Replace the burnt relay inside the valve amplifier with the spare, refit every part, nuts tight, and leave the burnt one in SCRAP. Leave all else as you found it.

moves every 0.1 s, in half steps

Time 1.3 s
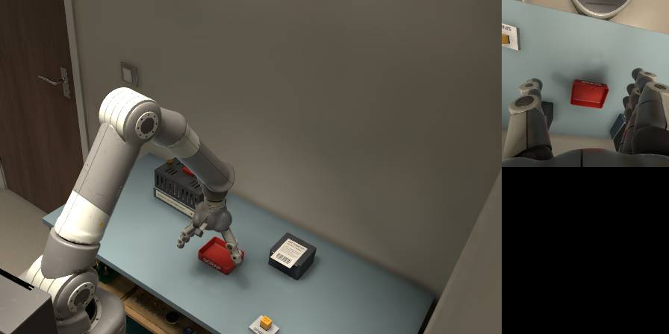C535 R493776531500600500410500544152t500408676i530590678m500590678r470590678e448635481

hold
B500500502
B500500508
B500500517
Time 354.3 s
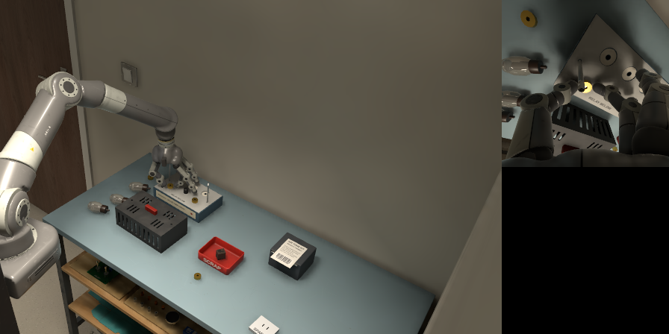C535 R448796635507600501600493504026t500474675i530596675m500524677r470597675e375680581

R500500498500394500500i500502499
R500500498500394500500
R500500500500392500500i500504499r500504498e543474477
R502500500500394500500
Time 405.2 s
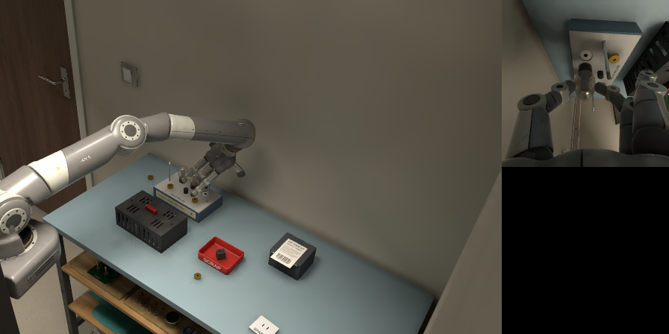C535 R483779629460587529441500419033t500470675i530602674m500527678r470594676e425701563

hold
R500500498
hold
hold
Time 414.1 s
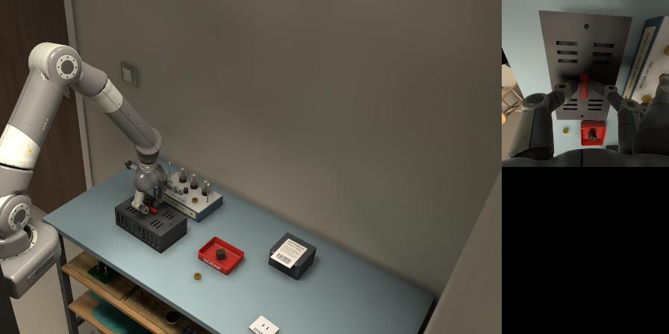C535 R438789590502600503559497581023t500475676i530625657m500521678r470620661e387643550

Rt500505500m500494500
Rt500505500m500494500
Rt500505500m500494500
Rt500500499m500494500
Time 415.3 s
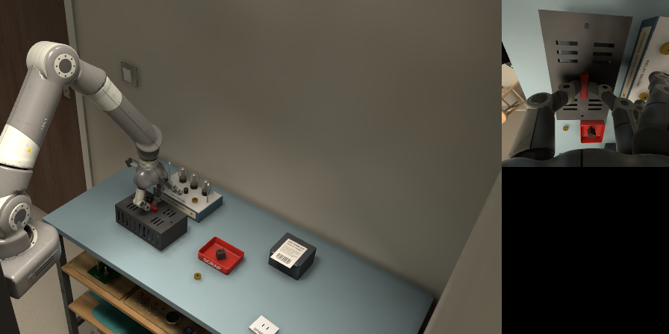C535 R438785590502600503559496581007t500482675i530612667m500512678r470608670e386642549

R508414513i500492505r500499501
R522396533i500492505r500502499
R535394555i500492505
R549400573i500492505
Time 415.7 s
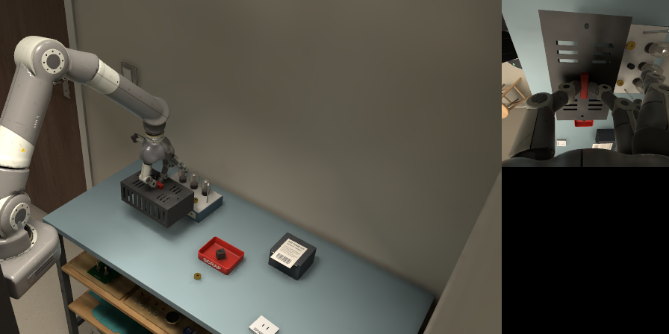C535 R444763599502600503559496581007t500482675i530602673m500512678r470608671e382636543

R556410582
R561422589
R562434593502500500500
R562454593
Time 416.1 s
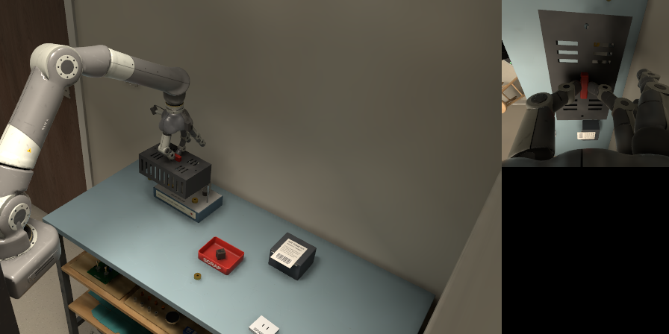C535 R457747619502600503559497581007t500482675i530598676m500512678r470608670e388643551

R559470588
R546494567
R527514542
R512514518
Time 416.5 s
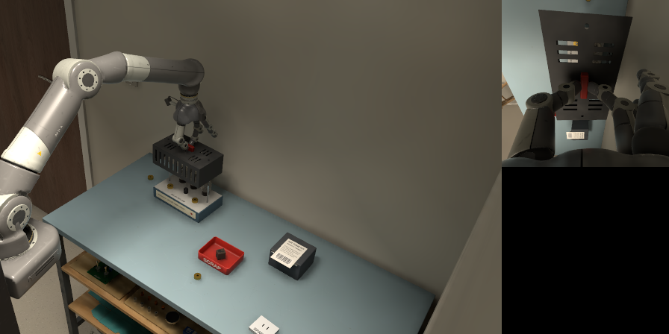C535 R465748631501600502559497581007t500482675i530598676m500512678r470608670e397656560

hold
hold
hold
hold
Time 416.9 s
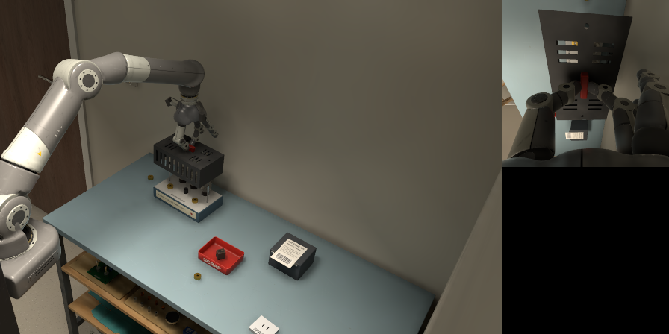C535 R466748631502600503559496581007t500482675i530598676m500512678r470608670e397657560

hold
hold
R500522500502500498500e493504509
R500548500e494510511
R500572500502500498500
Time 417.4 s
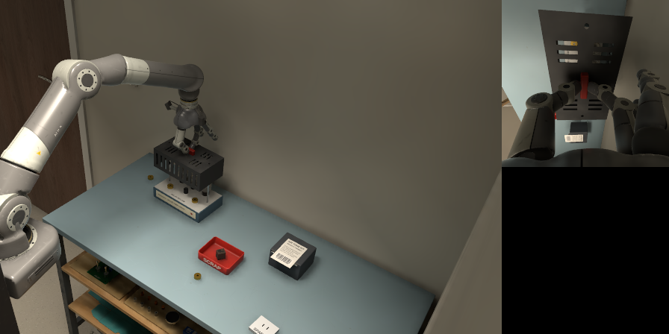C535 R466754631503600504559495581007t500482675i530598676m500512678r470608670e396658562

R500580502
R500576498
R500562498
R500540500
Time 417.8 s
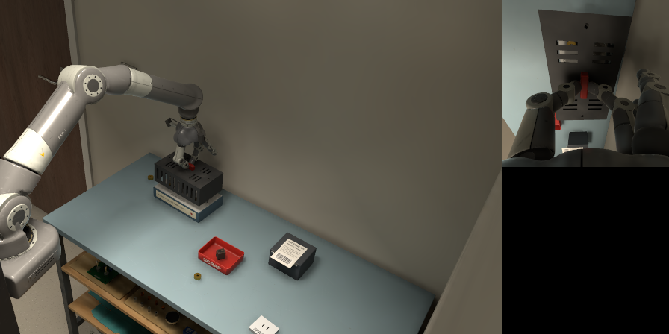C535 R466770632503600505559494581007t500482675i530598676m500512678r470608670e398663565

R498522500
R498508498
hold
R500496500
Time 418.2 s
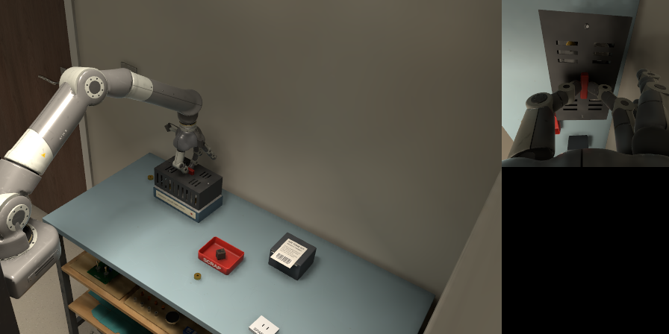C535 R466774632503600505559494581007t500482675i530598676m500512678r470608670e399665565

hold
hold
hold
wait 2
R500508498
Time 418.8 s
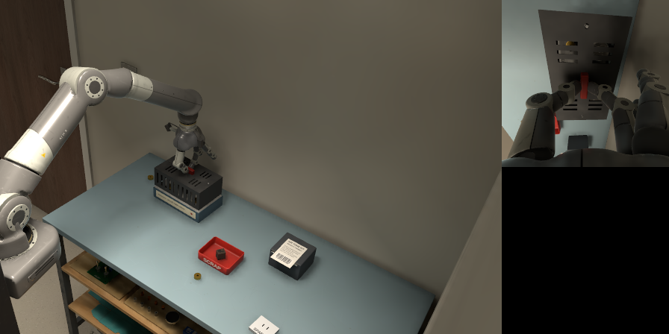C535 R466774632503600505559494581007t500482675i530598676m500512678r470608670e399665565

R500516498
hold
R500500500
hold
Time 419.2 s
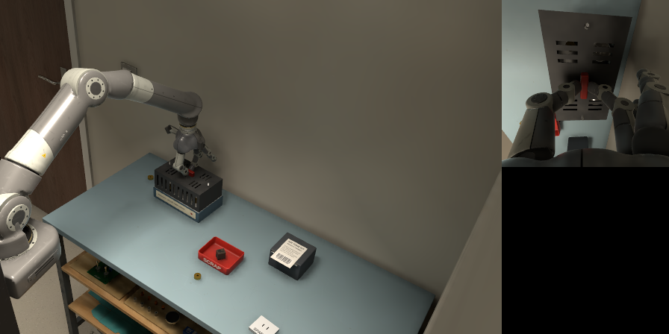C535 R466776632503600505559494581008t500481675i530598676m500513678r470608670e399666566

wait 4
R500500500t500512495m500481491
Rt500501500m500499500
Rt500498500m500501500
Rt500497500m500502500
Rt500497499m500503499
Rt500494500i500508496m500508500r500505497
Rt500493500i500515491m500507500r500508494
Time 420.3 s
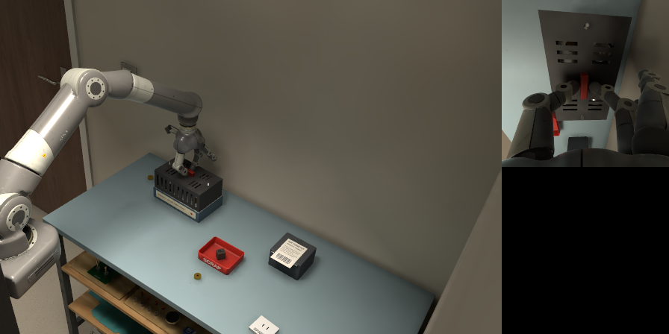C535 R466776632503600505559494581020t500476675i530602673m500519678r470610669e399666566

Ri500514491r500506495
Ri500511492r500512491
Rt500497501i500511491r500512490
R498490500i500511491r500511491
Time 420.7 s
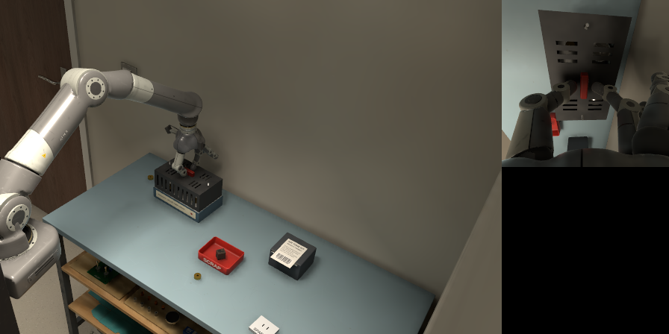C535 R466776632503600505559494581027t500472676i530618662m500522678r470618663e399666566

R498474500r500508493
R500462500t500502500i500505496r500505496
R500464500t500504500r500504496
Rr500502498
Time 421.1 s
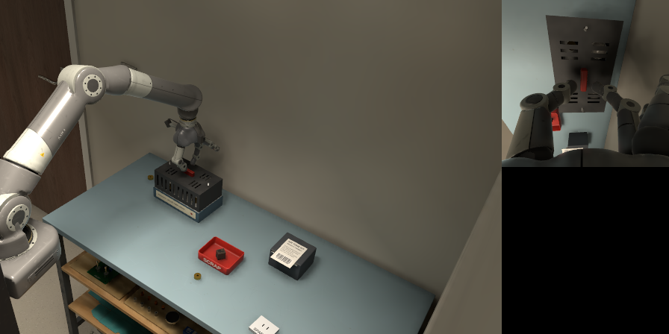C535 R466769632503600506559494581025t500474676i530625657m500522678r470624658e398663564

R500508500t500503500
R500518500
R502512500
hold
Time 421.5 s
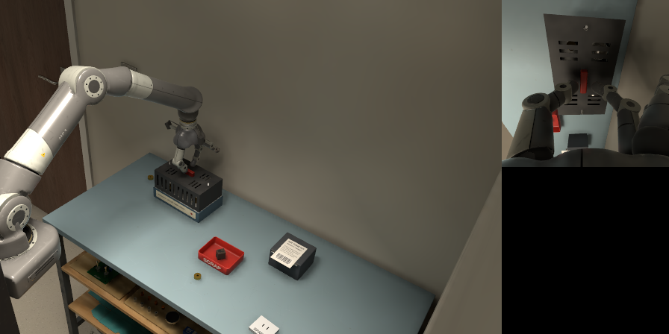C535 R466771632503600505559494581023t500476676i530625657m500522678r470624657e398664565

hold
hold
Rt500497501m500503501
Rt500480506m500520505
Rt500461506m500544505
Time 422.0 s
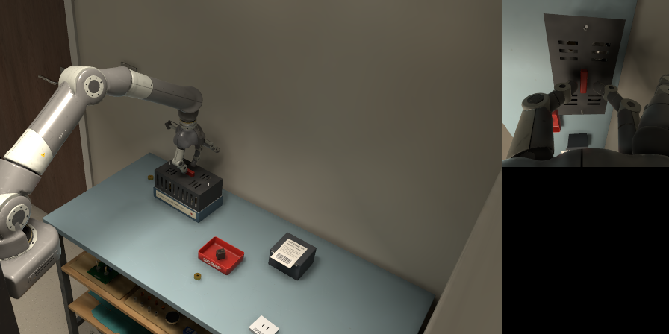C535 R466771632503600505559494581034t500471678i530625657m500528681r470624657e398664565

Rt500445501m500557499
Rt500451495m500548494
Rt500468494
Rt500481495
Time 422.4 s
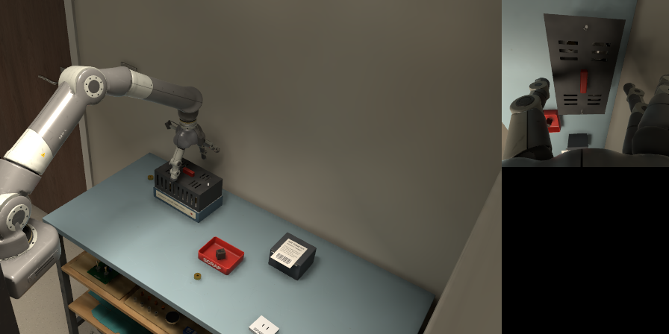C535 R466771632503600505559494581148t500416679i530625657m500587679r470624657e398664565

Rt500491497
hold
R498494502t500507499m500492500
R494484503500496500500t500511499m500488500
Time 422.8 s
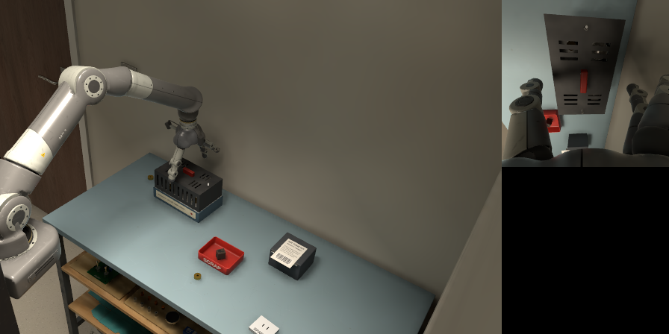C535 R466771632503600505559494581152t500410677i530625657m500588678r470624657e398663565

R489476507500494498500t500510499m500489500
R487472510500492500500t500509499m500489499
R480470515500488500500t500508500m500489500
R471466524498482500500t500507500m500489500
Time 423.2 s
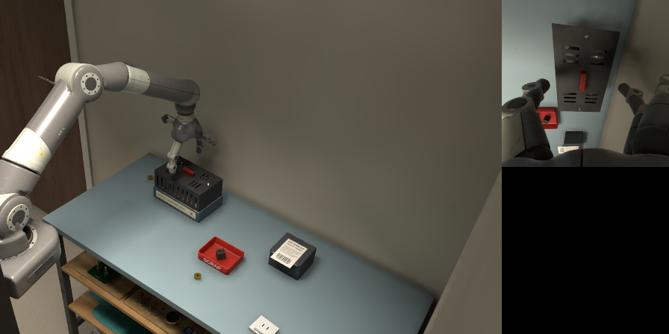C535 R463765634503600506553493584125t500423676i530625657m500572678r470624657e396661564

R460464531498476500500t500507500m500488500
R455466532498474500500t500507500m500488500
R453470534498472502500t500507500m500488500
R451474538498470502500t500508499m500488500
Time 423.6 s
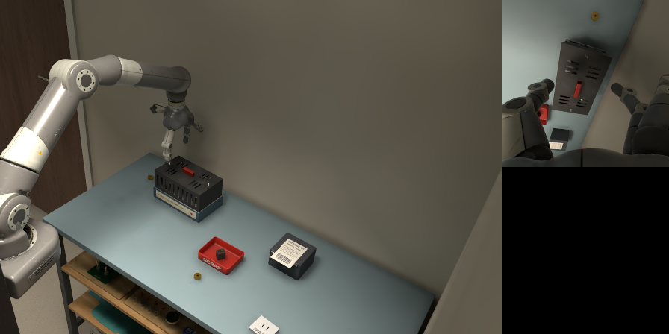C535 R453757641502600505535495593103t500431676i530625657m500557678r470624657e393659564

R448482540500468500500t500509499m500488498
R446488539500468500500t500509500m500488493
R446494539498468500500t500509500m500488487
R446500541498468500500t500510500m500488485
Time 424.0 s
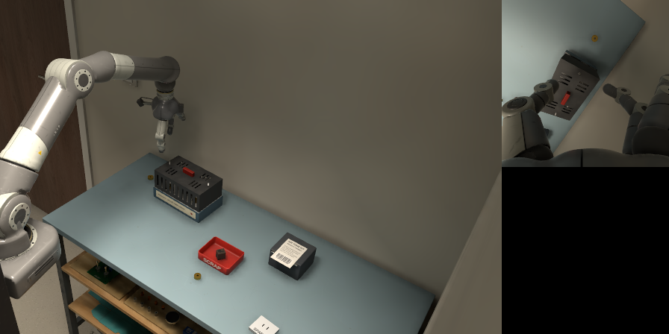C535 R442754650501600505511495599077t500440676i530625657m500540671r470624657e390660566

R448512540500470502500t500510500m500489489
R453526536500472502500t500510497m500492495
R458536531500474500500t500512490m500498498
R460544529500476500500t500512486m500498500
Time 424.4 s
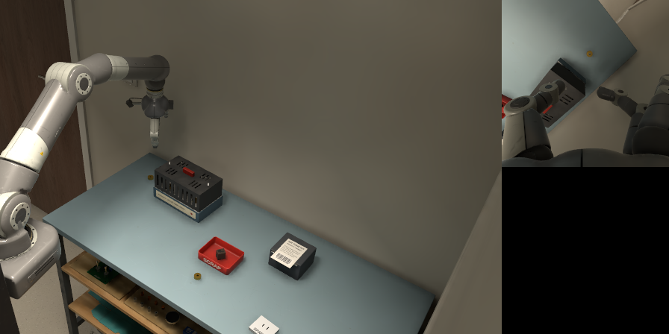C535 R431760658500600504489496599053t500454673i530625657m500530660r470624657e388665570

R468548526502480500500t500513485
R478558517502486500500t500510490m500498500
R487564508500492500500t500506497
R489564507500494500500t500498504i500498502m500493497r500498502e496530518
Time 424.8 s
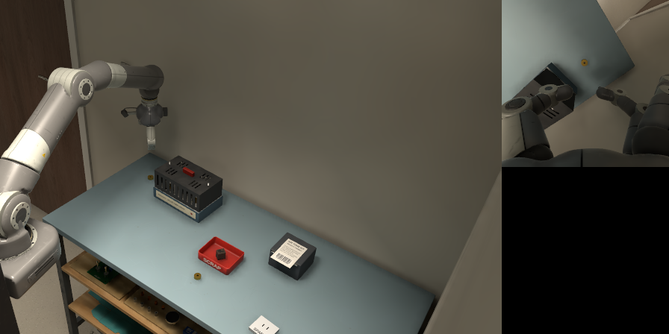C535 R426772662499600504478496597038t500468658i530625657m500528660r470624657e387672574

R493562505t500494504i500499500m500499500r500500499e496528516
R498558502t500500499m500501501r500500499
R502556500i500501499r500501499
R502556500
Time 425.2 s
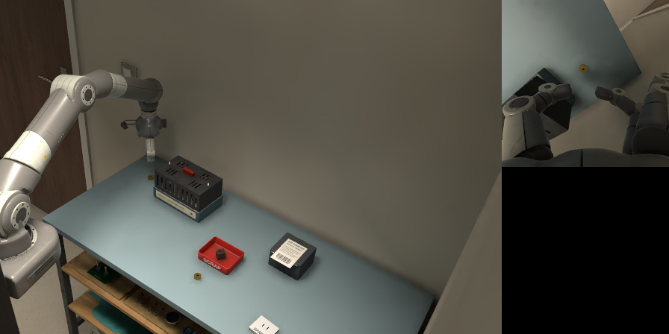C535 R425785663499600503476496597038t500466659i530620661m500527660r470624657e387678577

R500556500t500503499m500501500
R498556498t500503500i500504496
R500548500t500503500
R500540500
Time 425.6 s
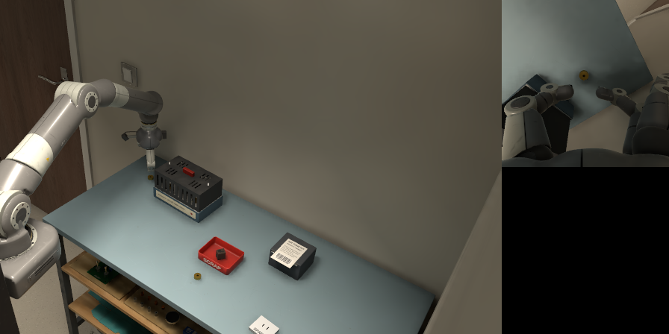C535 R425797663499600504476496597036t500469658i530622659m500528660r470624657e388684579

R500530500i500504496
R500526500
R500518500
hold
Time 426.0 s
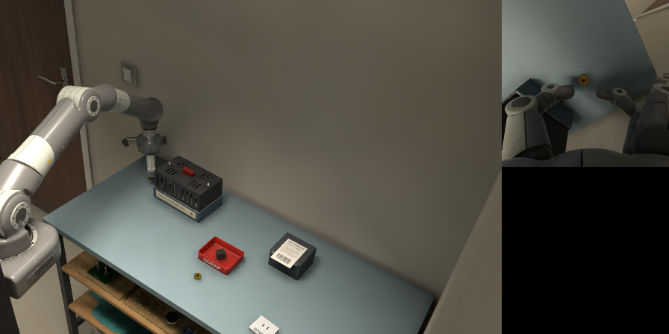C535 R425803663499600504476496597035t500470658i530622660m500528660r470624657e389688580

R500502500
hold
hold
hold
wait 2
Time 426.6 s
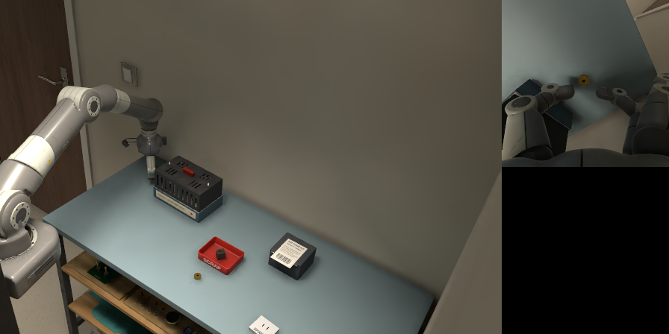C535 R425803663499600504476496597035t500470658i530622660m500528660r470624657e389688580

R500516500
R500534500
R500546498500498502500
R502544500
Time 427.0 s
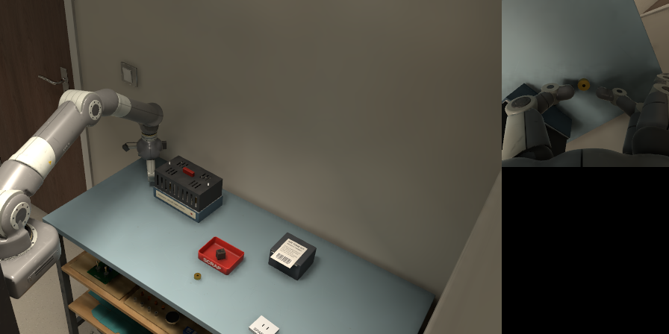C535 R425810663499600504476496597035t500470658i530622660m500528660r470624657e390692581

R502534500
R500522500
R500510500
hold
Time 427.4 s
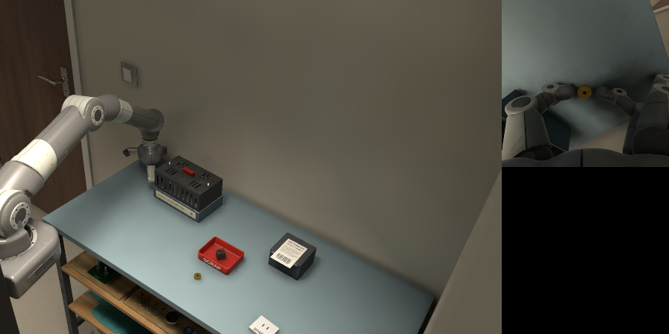C535 R425814663498600504476496597035t500470658i530622660m500528660r470624657e391696582

hold
Rt500508500i500503497m500491500
Rt500501500m500499499
Rt500502499i500501499m500496498r500496503
Rt500502499i500497502m500496498r500493506
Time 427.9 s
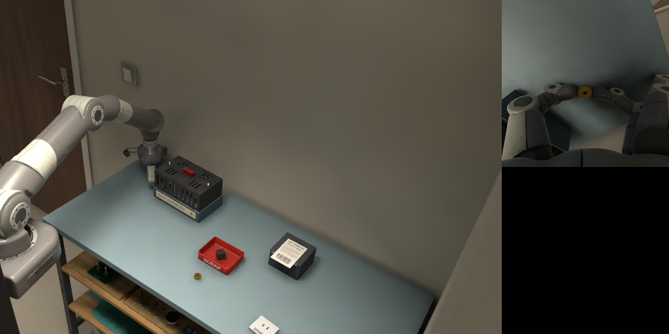C535 R425815663499600504476496597028t500473657i530621661m500524659r470623658e391696582

Ri500495504r500492506
Ri500495504r500492506
Rt500503500i500497502m500498500r500492506
Rm500498500r500492505
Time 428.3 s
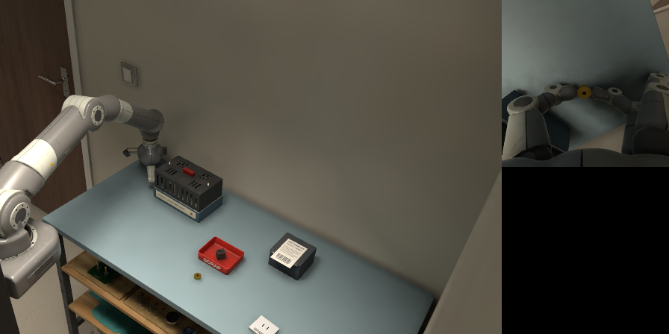C535 R425815663498600504476496597022t500474657i530614666m500520658r470614665e391696582

R500498498t500503500r500492505
R500492498i500499501m500497499r500492505
R500478498t500503499m500496499r500493504
R500460498r500493504
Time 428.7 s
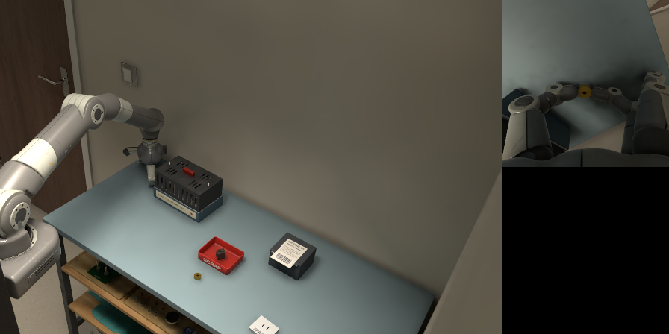C535 R425813663498600504476495597021t500476657i530610669m500520659r470605671e391694582

R500432500t500503499r500495503
R500404498500496500500
R505384495500482500500r500498501
R514374488498460498500t500503499m500496498
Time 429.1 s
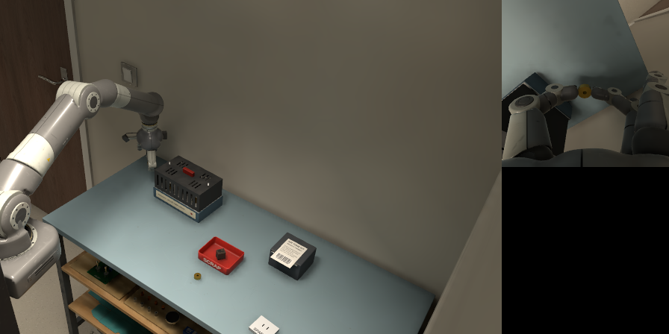C535 R425793662498600505470495595020t500476657i530611668m500520659r470601673e390681578

R525386481496436497500
R532408474496416499500e554458459
R534432472496404499500e571472455
R540450473498404500500e555484465
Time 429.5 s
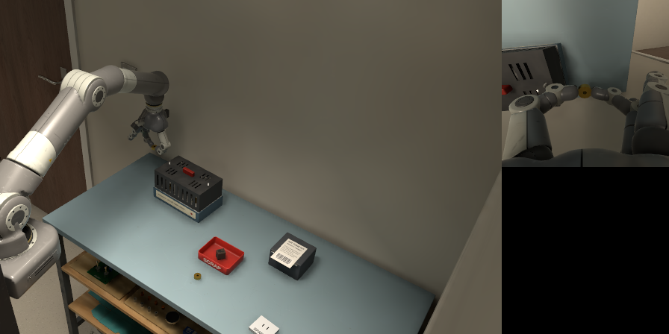C535 R431773657498600502421497562020t500476657i530611668m500520659r470600674e399670569

R534468472498408502500e537494477
R532480474498410502500e533500482
R534488474498410502500e532502484
R536498472498408502500e543508479
